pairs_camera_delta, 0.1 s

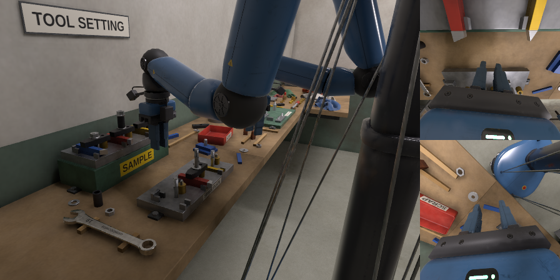R 151 -36 947, -2 94 33, 44 31 -84, 40. L -147 11 793, -2 94 33, 61 -25 75, 20. Base. Camera 375, 3 -94 -33

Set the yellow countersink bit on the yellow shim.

R: position x=+0 y=+0 z=+0 | L: position x=+0 y=+0 z=+0 | base forward=-2 left=-21 turn_left=+0.0
